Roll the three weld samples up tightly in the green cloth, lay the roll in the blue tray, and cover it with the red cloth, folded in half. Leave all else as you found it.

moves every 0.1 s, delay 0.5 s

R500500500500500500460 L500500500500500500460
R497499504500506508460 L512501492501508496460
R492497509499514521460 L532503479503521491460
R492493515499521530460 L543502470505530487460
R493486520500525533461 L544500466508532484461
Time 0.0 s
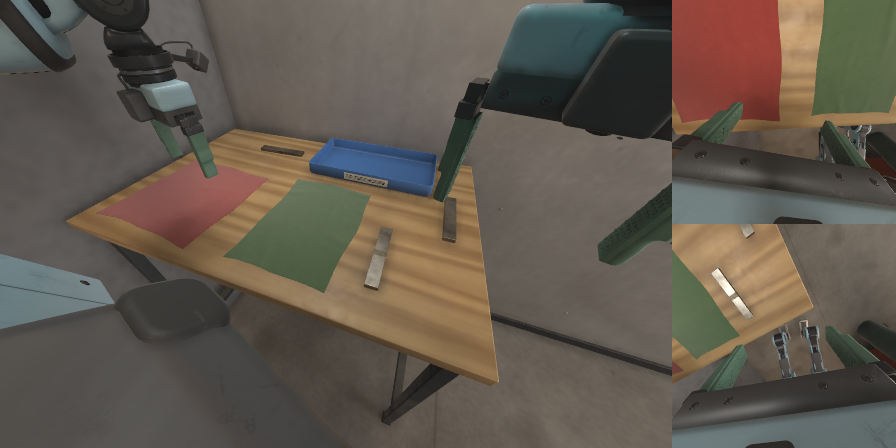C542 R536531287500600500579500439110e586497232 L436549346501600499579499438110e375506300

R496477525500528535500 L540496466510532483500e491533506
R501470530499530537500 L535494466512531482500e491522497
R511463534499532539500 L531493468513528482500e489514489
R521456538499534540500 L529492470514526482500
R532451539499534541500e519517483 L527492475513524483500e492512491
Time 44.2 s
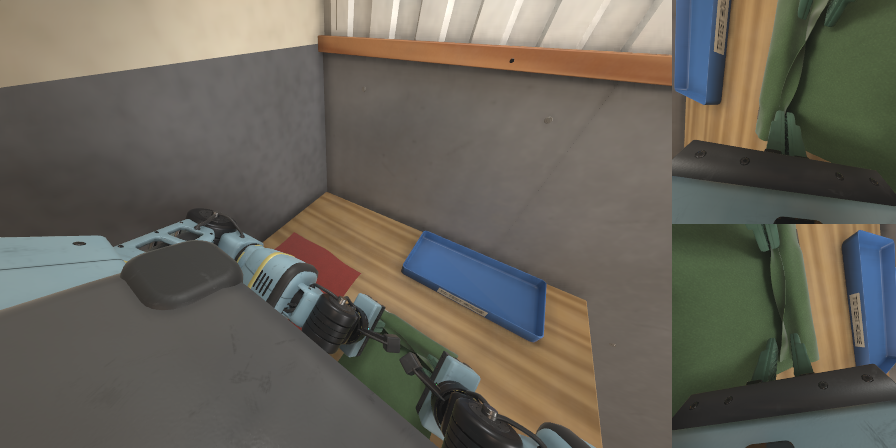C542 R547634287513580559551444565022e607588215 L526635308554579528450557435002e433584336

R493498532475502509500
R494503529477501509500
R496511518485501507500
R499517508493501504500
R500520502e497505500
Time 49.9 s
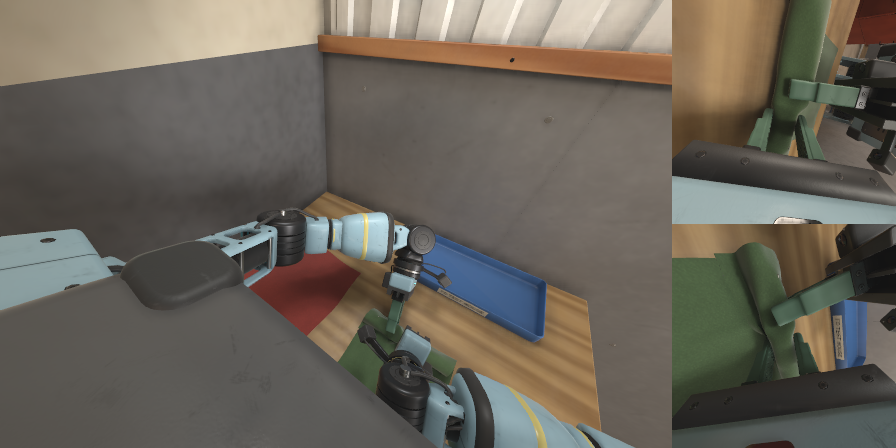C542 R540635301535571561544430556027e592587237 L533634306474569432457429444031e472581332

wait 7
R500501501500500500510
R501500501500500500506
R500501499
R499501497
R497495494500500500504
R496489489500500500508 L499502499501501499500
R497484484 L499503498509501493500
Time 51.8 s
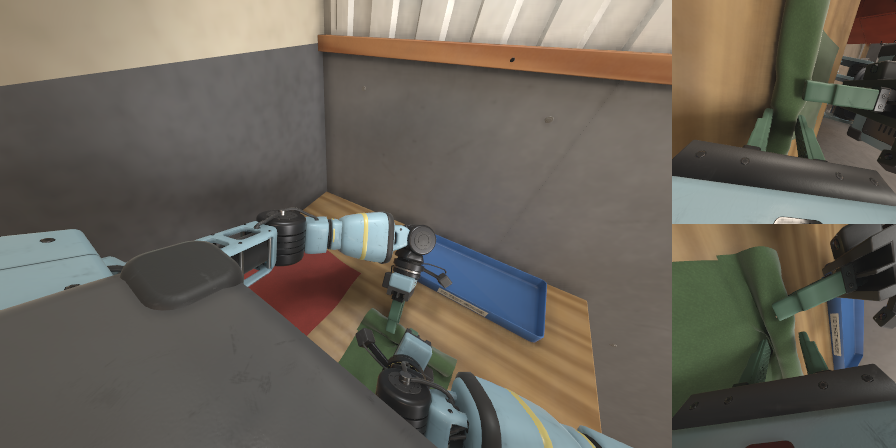C542 R539630297535571562543430556041e592587237 L533634305476573436454433441031e470581333

R513496496479498523500 L499508500521500484500
R512497499478499522500 L499507501522499484500
R508498503477500520500 L499505501522499485500
R504500506476501519500 L499503501521500485500
R498502509476500517500 L500500500521500485500
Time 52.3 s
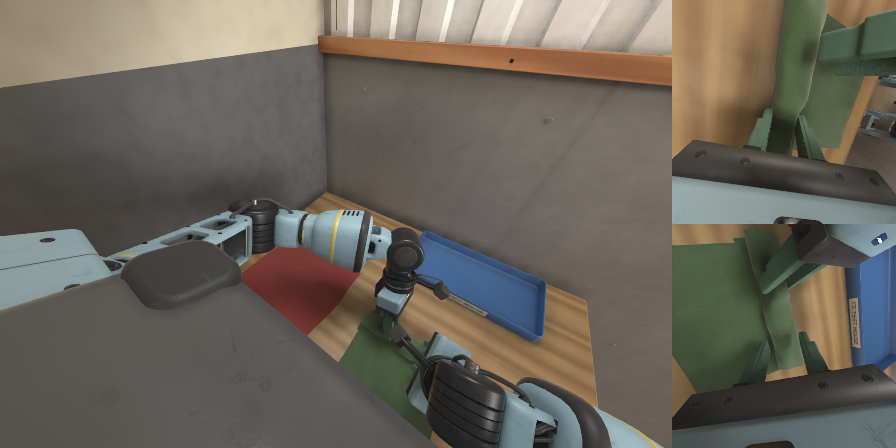C542 R545627289507591541557463573041e606581225 L531636304502595468440476424032e456578339

R494503511475499516500 L499499500521500484500
R491504512475499514500 L499499500520500484500
R489504513475498512500 L499500500519500485500
R488505513478497510500 L499500500517500487500
R490505513481498508500 L499500500515499490500
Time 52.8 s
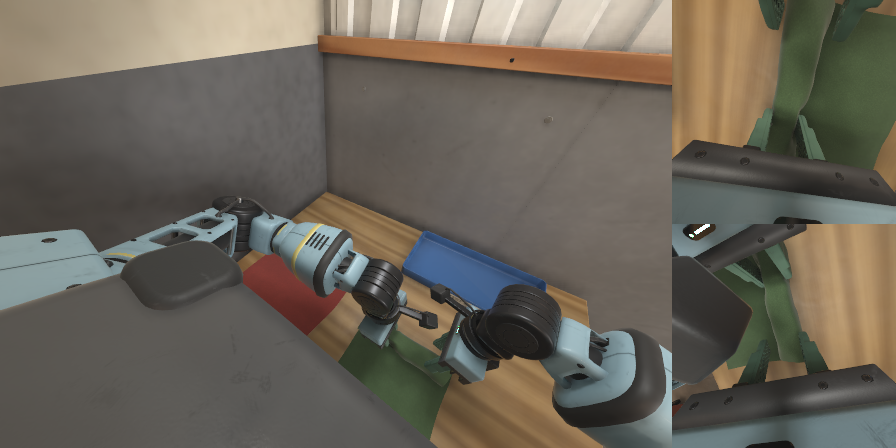C542 R548626291471596500560518578041e607578227 L530636303531595506440524424031e448579339

R492505512483498507500 L500500500513499491500
R491506507487498506500 L500500500510500493500
R490510498 L500500501505500496500
R490514491
R491514490
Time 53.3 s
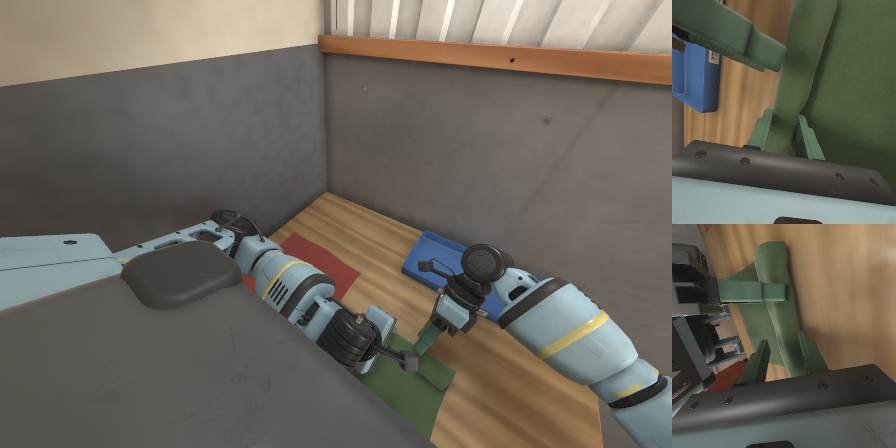C542 R542628297452578460548562562041e590579245 L530635301553577535451561438032e444587335

R493512493500500500500
R496507496
R498504498500500500460
hold
hold
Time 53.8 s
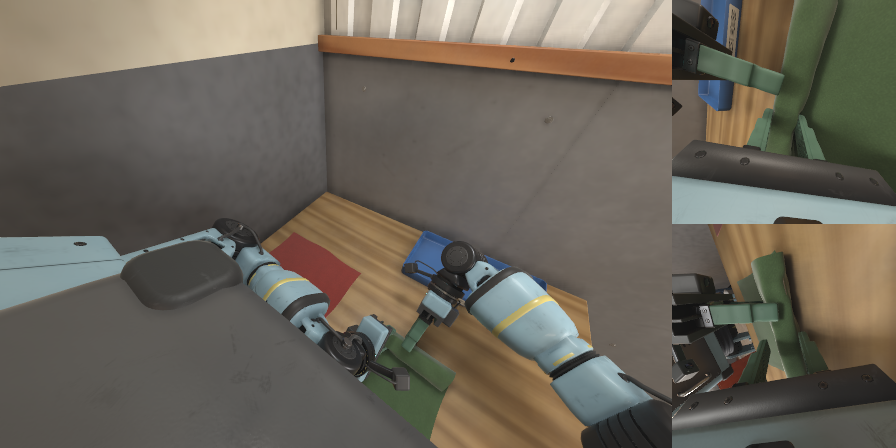C542 R537633297448570451543571556041e582582249 L529635301558570541456569443032e443590333

hold
hold
hold
L502500503500499499510
L502499503500499499506
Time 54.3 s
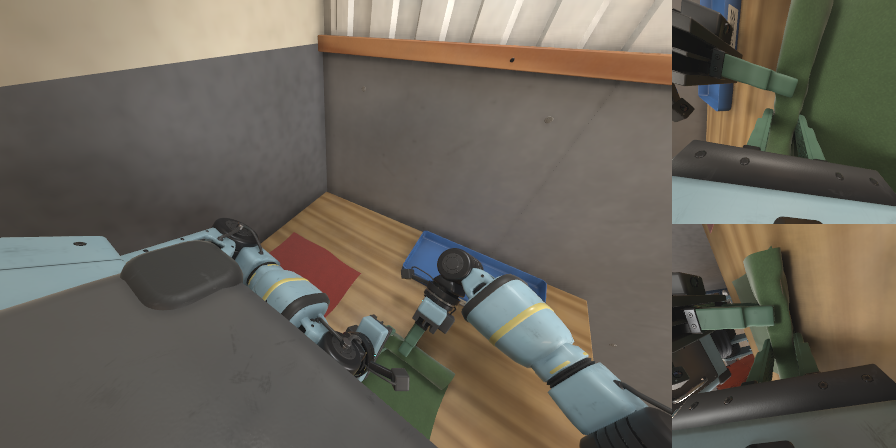C542 R536635296448570451544571555027e582583248 L529635301558570541455570444032e443590333

Le502496502
L499499500
L495493497500500500504
R499501500502500499500 L490488494500500500508
R498502498509500493500e515497492 L486486495
R497502497516500488500 L483487499499500501500
R497502496519500486500 L483490505491499507500e479492504
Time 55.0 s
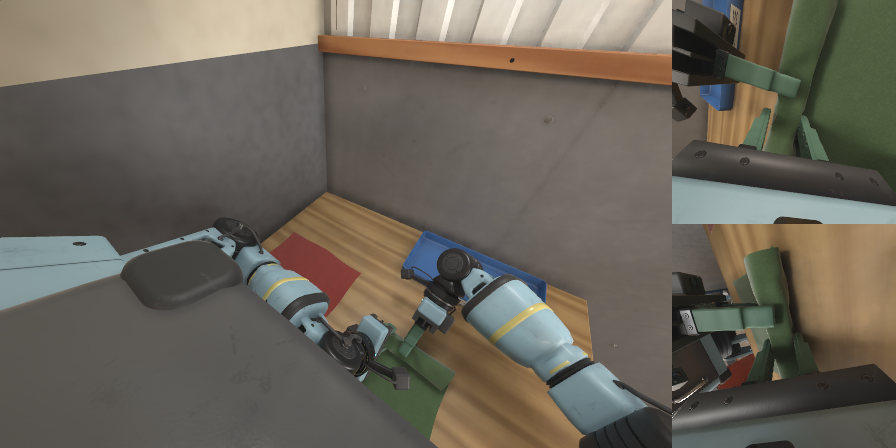C542 R536635296448570451544571555027e582583248 L529635301558570541456570444038e443589334

R498503497518500487500 L485494509482499514500e476492504
R498503497517500487500 L487496512477500517500e479491503
R498503497517500487500 L491496513476500517500e487494502
R498504497518499487500 L494496512475500518500e497496501
R499504497518499486500 L497497510474500519500e509494504
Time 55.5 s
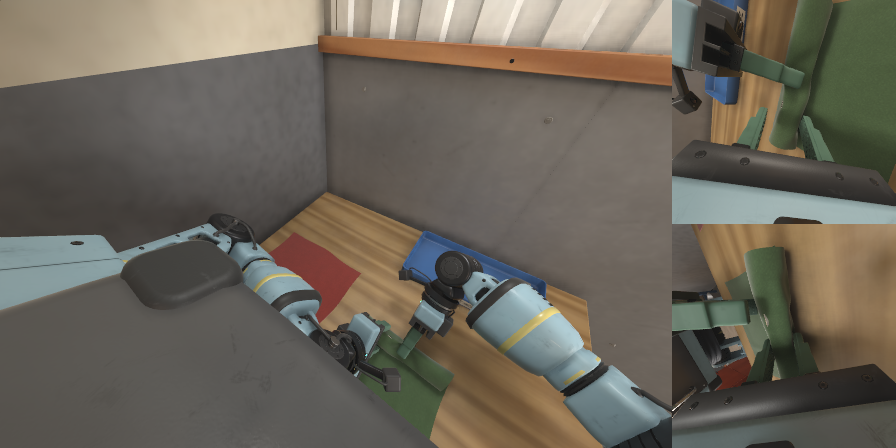C542 R535635295458583463551555566027e590582244 L523629300557572540455568442046e437586335

R499504498517500487524 L502498508472500521500
R500503500510500493500 L507500504471500521500
R500502501 L512501501471500521500
R500503500 L515503497471500521500
R499505500 L518504493472499521500
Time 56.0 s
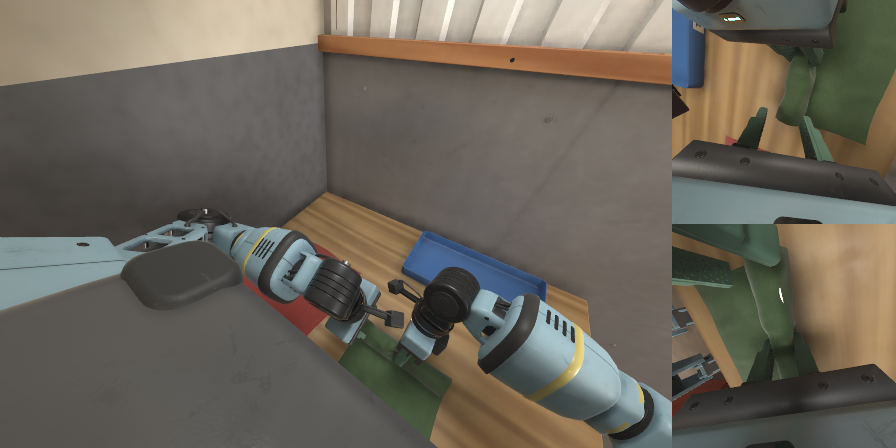C542 R534636293482598494560516578027e596579239 L517626307529596504440521423046e433582337

L520506492475500519500
R500501500500500500460 L519507492477500517500e549499489
R500500500500501500460 L513505495485499512500e533494493
R500500500500500500460 L506502499
R500500500500500500490
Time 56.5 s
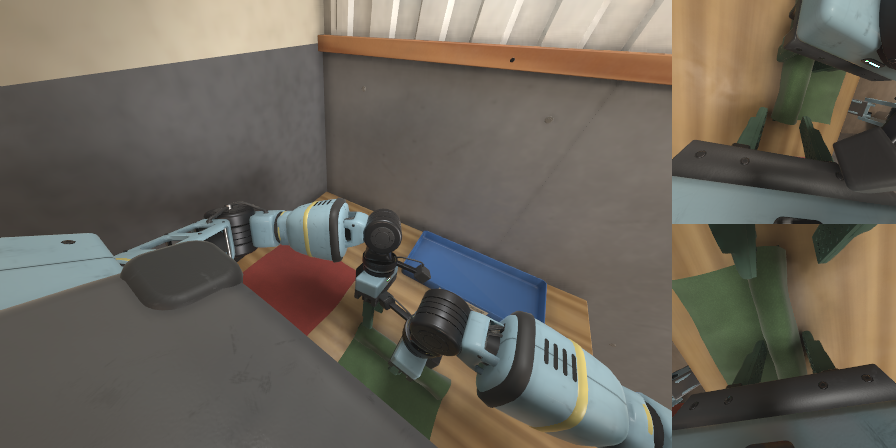C542 R533638292492599506561500579051e596580238 L523626308490588454445457429046e454583336

R500500500500500500490
R500500500500500500490 L500500501500500500500
R501500500500500500490
L500500500
hold
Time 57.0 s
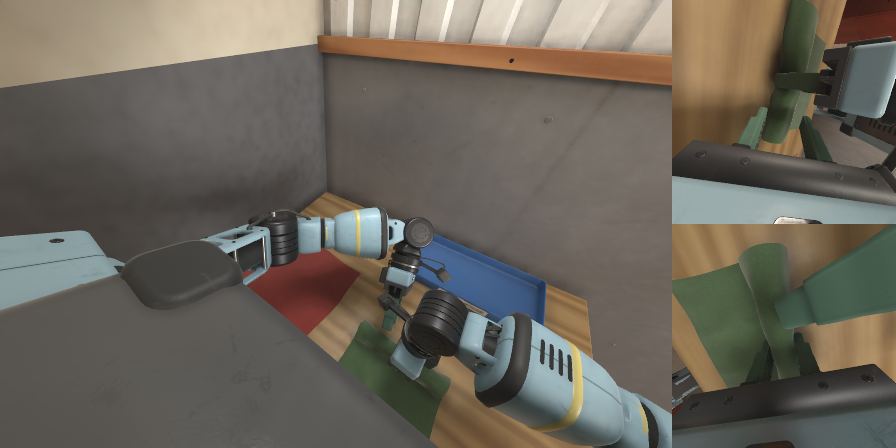C542 R533638293492599506561500579028e596580238 L530628305474568432457428445046e468583333

hold
hold
hold
R501499501508500493500
R502497503517500487500
R502496503520500485500
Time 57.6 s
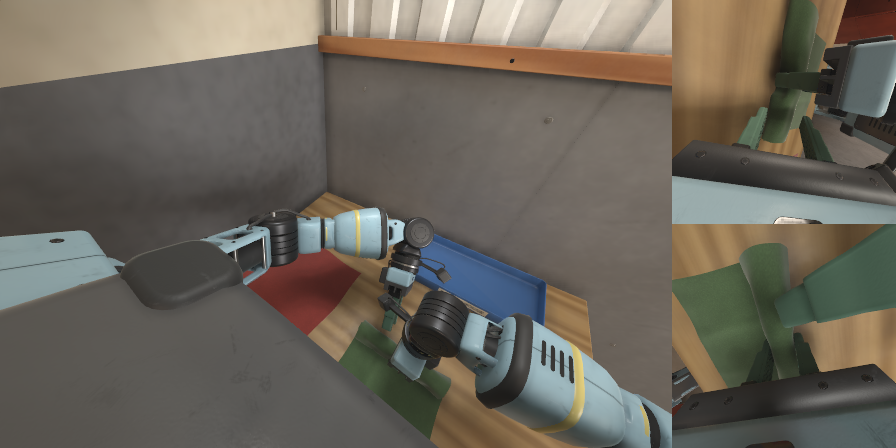C542 R533638293492599506561500579028e597580238 L530628305474569432457429445046e468583333

R502496503520500485500
R501496503520500484500e493499508
R501496503521499484500 L500501499
R502497503521499484500 L497506494
R502498502519500486500 L495512488
R501499502511500492500 L495514486
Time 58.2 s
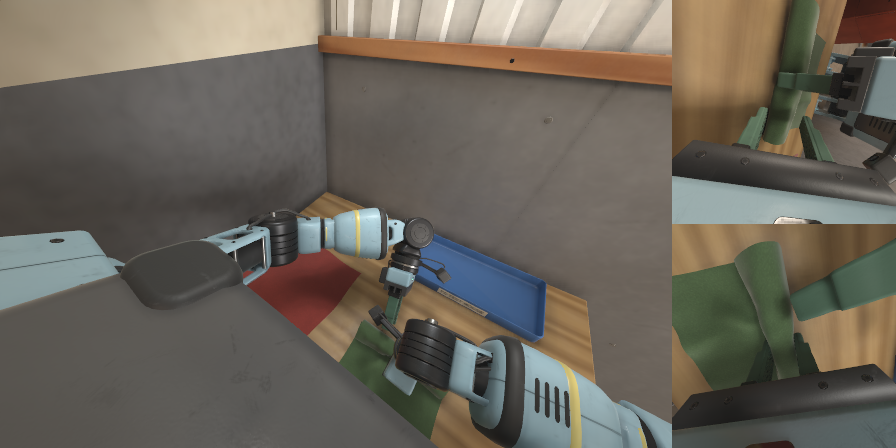C542 R534637294513593533558466574028e596580239 L530628305474568432457429445046e468583333

R501501502504500497500 L496513488
L497508493
L499504497500500500460
R501501500 L499504498500500500460
L499503498500500500460
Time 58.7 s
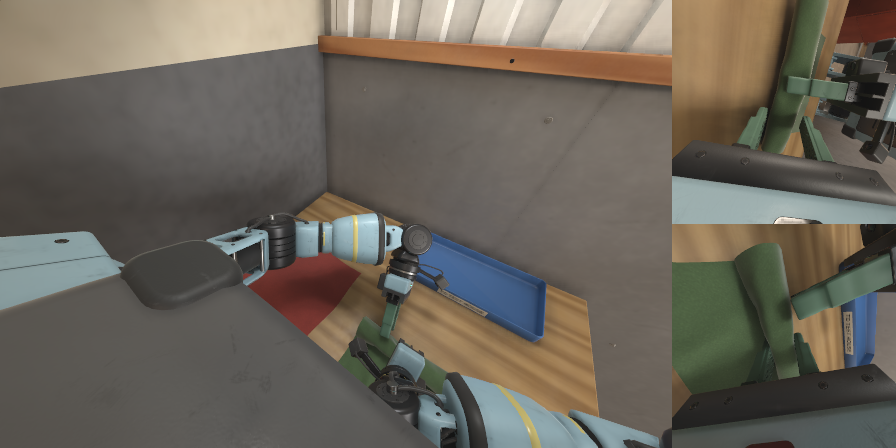C542 R535635295534571561544430557028e590582243 L528632301474569432457429445046e467586332

L500501500500500500490
R501501500501501500510 L501502500500500500490
R502501501501501500506 L500501500500500500490
R502500501 L500501500501499500490
R500501499
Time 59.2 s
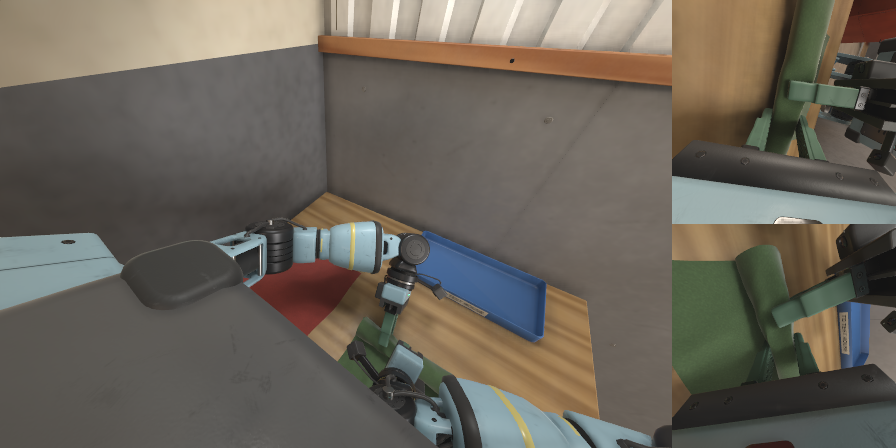C542 R535635295534571562543430557028e590582243 L527634299474569432457429445032e466587331

R500499498500500500504
R497494494
R495489489500500500507e500496503 L500500500501501499500
R496484483 L501501501508500493500
R501483481498500502500 L502502502517500487500
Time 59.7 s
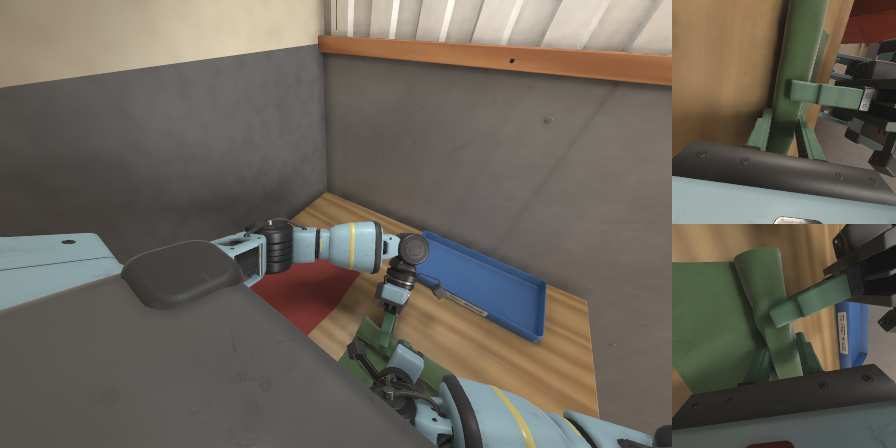C542 R535635295535570562543429556033e590582243 L527635299474569432458429444032e465587331

R510488485491498510500 L502504503521500484500
R518494491484496518500 L502505504522500484500
R521497496480496522500 L503507504522500484500
R519496498479497523500 L503507504521499484500e481495506
R517496501479499523500 L502507505521499484500e482497504
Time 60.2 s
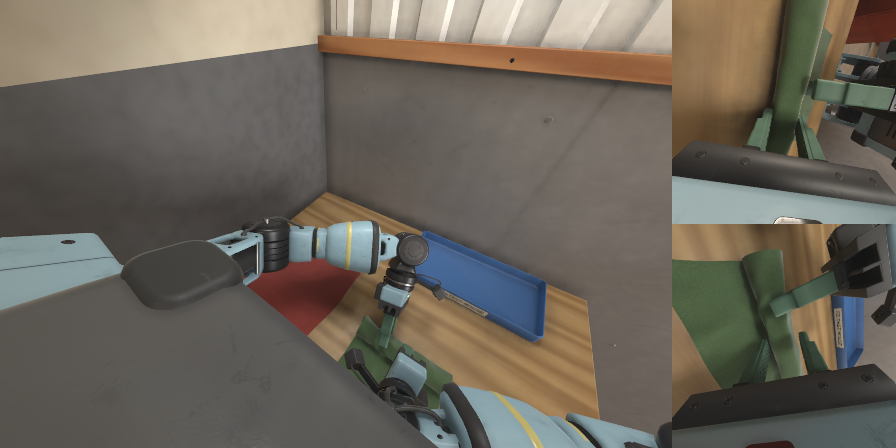C542 R534629288534571561544430557041e591580243 L528635299480578441451440437032e461586333

R515497504479500522500 L502506505522499485500
R511499507478500520500 L502504504522500485500
R507500509476500519500 L502502504521500485500
R502502513475500517500 L502501505521499484500
R498503515475499515500 L502500505522499484500
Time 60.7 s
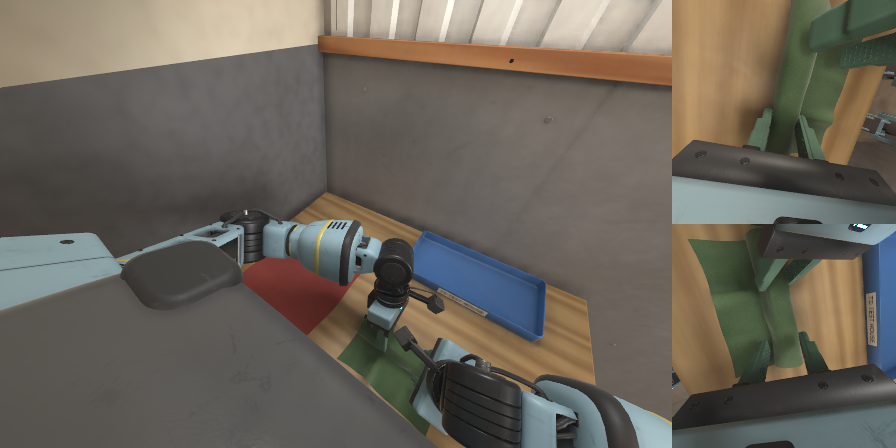C542 R543626285499594533559474576041e610572227 L528636300508597476439485422032e450584337

R494504516475498514500 L502500504521499485500
R492504516477498512500 L502500504519500486500
R491504515479498510500 L502500504517500488500
R491505513481498508500 L502500503514500490500
R491505512483498507500 L502500503513499490500
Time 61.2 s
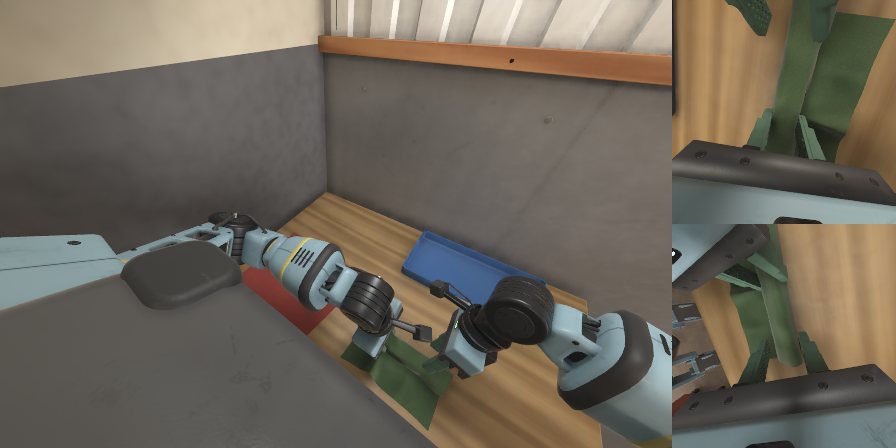C542 R546626291466594491559529576041e607571231 L529636300536592513442533426032e444587335

R491506509486498506500 L501500503511499491500
R490509500493499504500 L501500502506500495500
R490513492498500501500e497506499 L501500502
R491515490
R492512492
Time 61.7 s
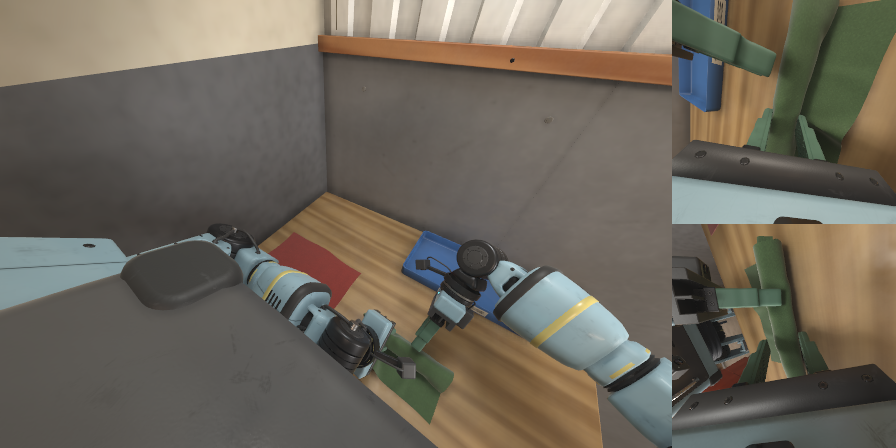C542 R541628298450575456546566560041e588574249 L529635301555574537453565440032e440593331

R495508495
R499504499500500500460
hold
R499503499
L501500502501499499500
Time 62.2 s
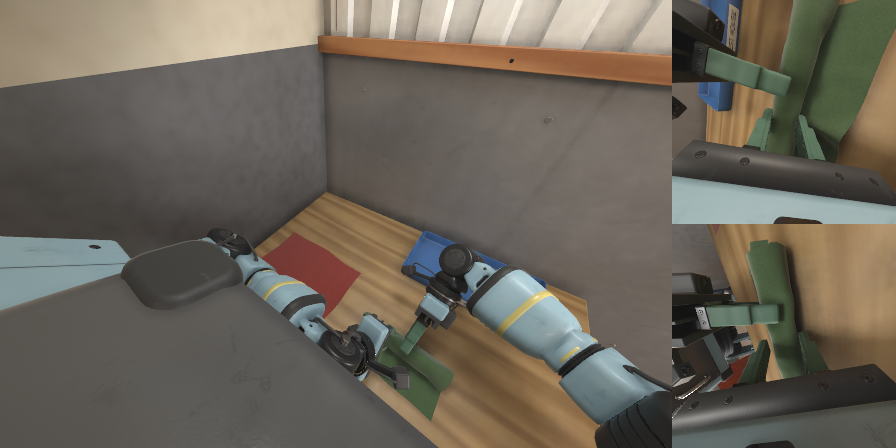C542 R536634296448570451543571555041e583578250 L529635301558570541456569443032e440594330

hold
hold
L501500502501499499510
L501499502501499499506
L499501501
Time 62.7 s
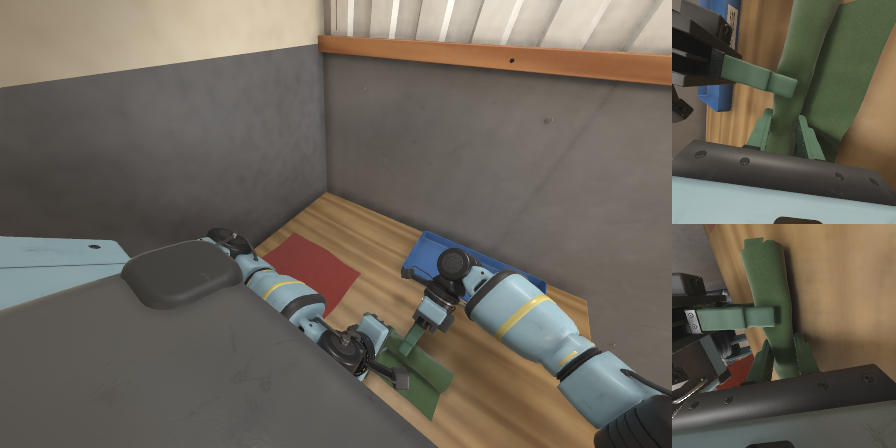C542 R536635296448570451543571556028e583578250 L529635301558571540455569444032e440594330

L498499500500499499504
L494494497
R499501498501499499500 L490488494500499500507e499497502
R498501498509500493500 L485486495e495494504
R498502497517500487500 L483487499498500501500e488493504
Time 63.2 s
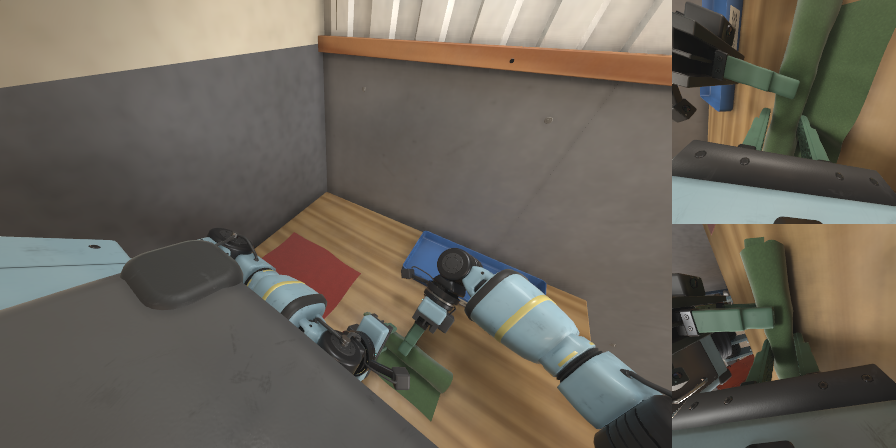C542 R536635296448570451543571555028e583578250 L529635301559570541455570444038e440594330

R497502496519500486500 L483491505490500508500e482492504
R497503496518500487500 L485494510482500514500e481491503
R498503497517500487500 L488495512478500517500e486491503
R498504497517500487500 L491496512476500517500e495487507
R498504497518500487500 L494496511475500518500e503483511
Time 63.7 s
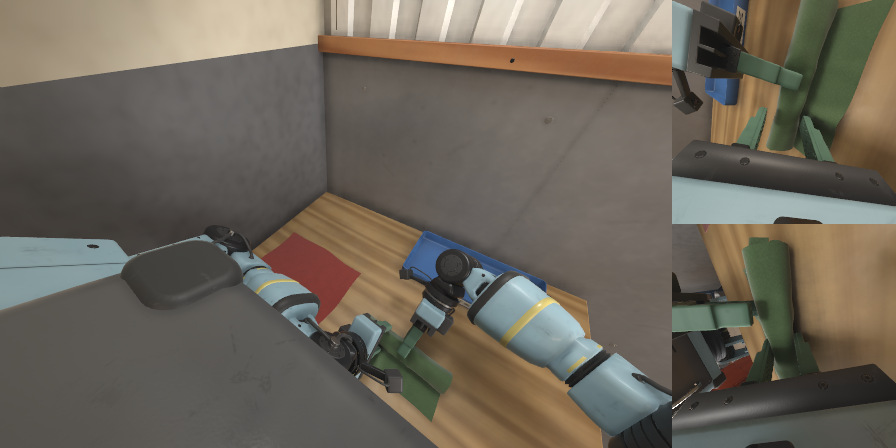C542 R535635295456580460549559564028e589577247 L523629300558570541456569443047e436592332

R499505497519500486500 L497497510474500520500
R500505499518500487524 L502497509472499521500
R501503500510500493500 L507500505471499521500
R501503501 L511501501471500521500
R500503501 L516503497472500521500
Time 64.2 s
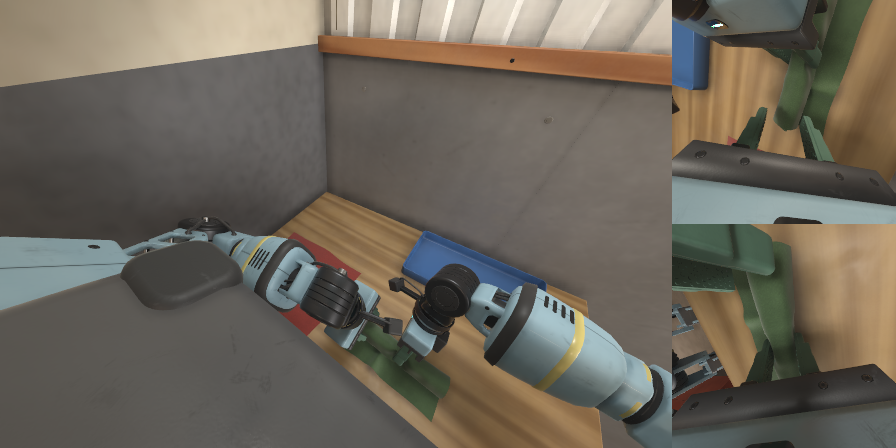C542 R534635293479597490560521577028e597572243 L518626306533594508441527424047e431585335

R500505500 L519504493473500520500
L520506491474500519500
R500501500500500500460 L519507492476500518500e549499489
R500500500500500500460 L513505495485500512500e533494494
R500500500500500500460
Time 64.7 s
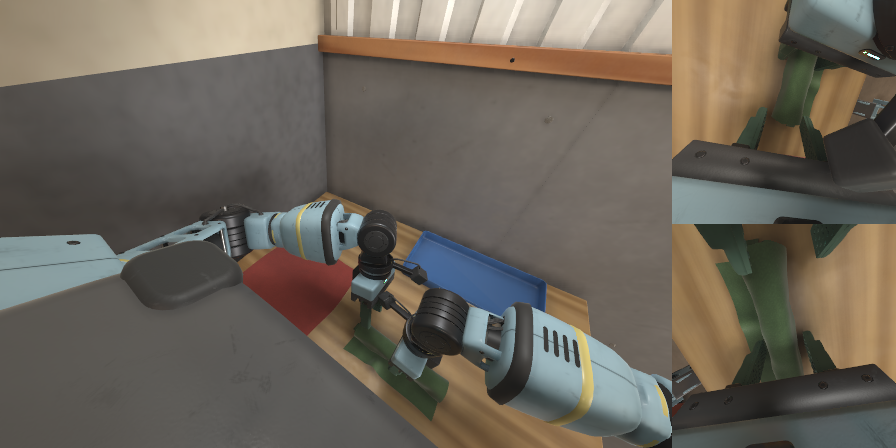C542 R533637293491599506561501579052e598571242 L522626308494591459443463426047e449583336

R500500500500500500490
R500501500500500500490
R501500500500500500490 L501501501500499500500
R501501501500500500490
L500500500
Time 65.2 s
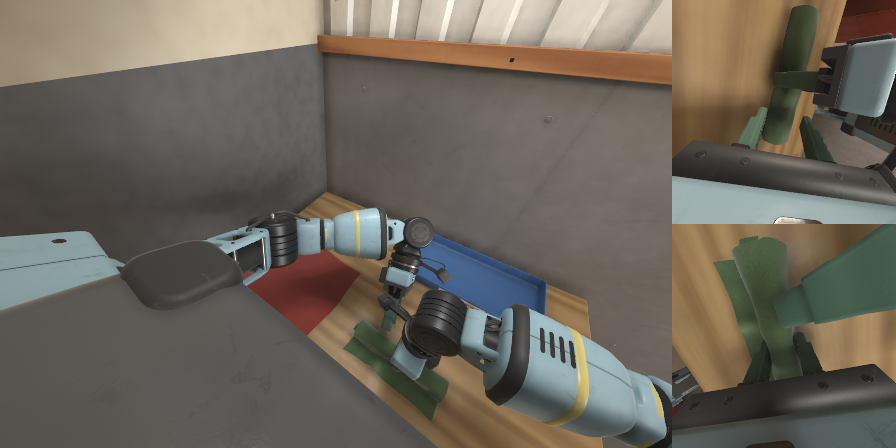C542 R533638292491599506561501579028e598571242 L530628305473568432457428445047e468584332

R500500500
hold
hold
hold
hold
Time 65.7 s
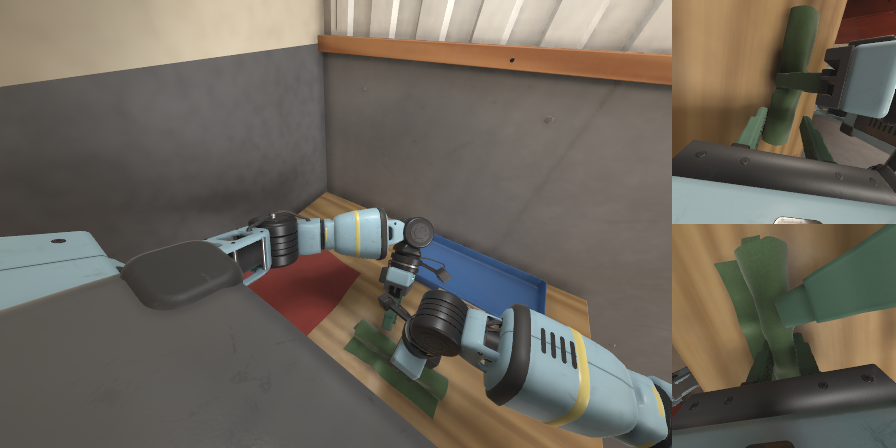C542 R533638293491599506561501579028e598571242 L530628305474569432457429444047e468584332

R501499501508500493500
R502498503517500486500e498492505
R502497503521500484500
R502497503521500485500
R502496503521500485500
R503496504521500484500 L500501499
R502497504521500484500e482504513 L498506494e497499502
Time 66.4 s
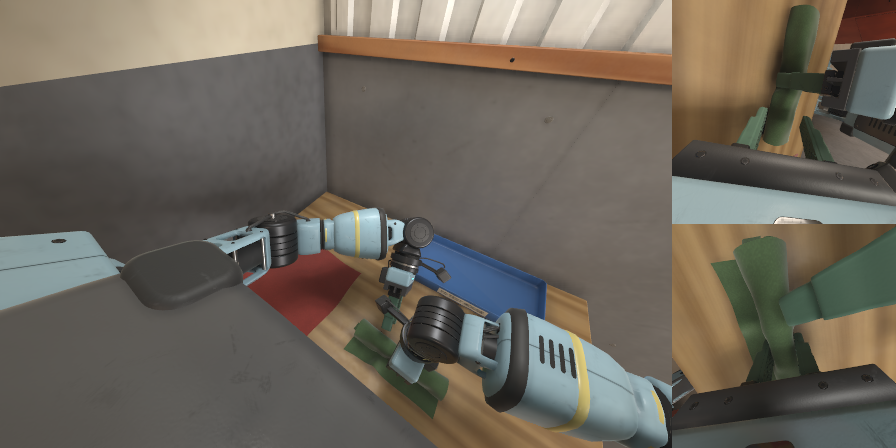C542 R533638293502598518560484578028e598570243 L530628305474569432457429444047e468584332

R501497503519500485500 L495511488e495499503
R501499502512500491500 L494513487e494503501
L495512488e495505498
L498509492e497505498
L500505497500500500460
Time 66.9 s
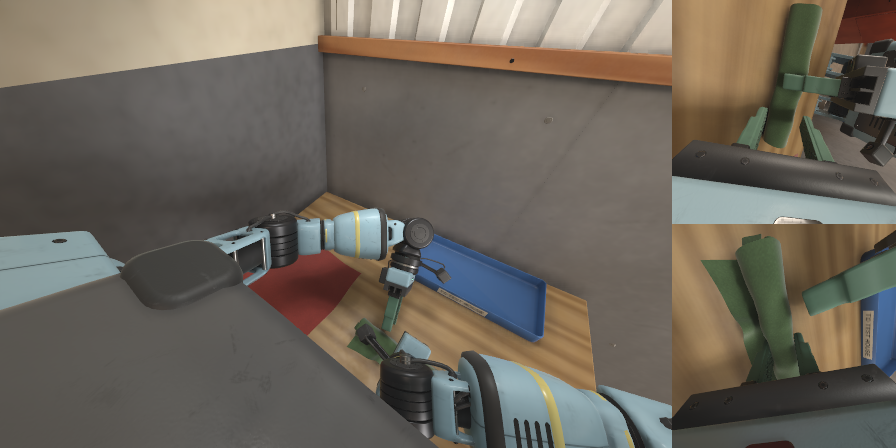C542 R535636294529579554549440563028e592571248 L530629304474569432457429444047e468584332

L500503498500500500460
L500503498500500500460
L500501500500500500490
R501501501501500500510 L500502500500500500490
R501500501501500500506 L500501500500500500490
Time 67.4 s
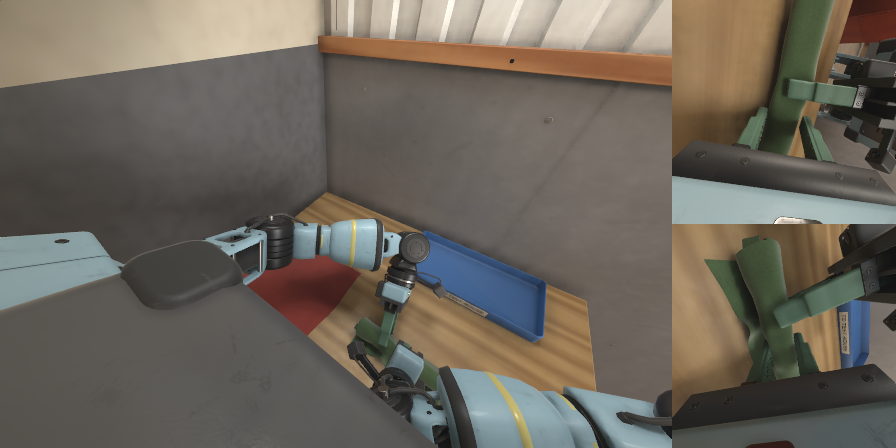C542 R535635295535571561544430556028e589572250 L528634299474569432457429444046e466585332

L501501500500500500490
R500501499
R499499498500500500505
R497494495
R495488489500500500508 L500501500502500498500
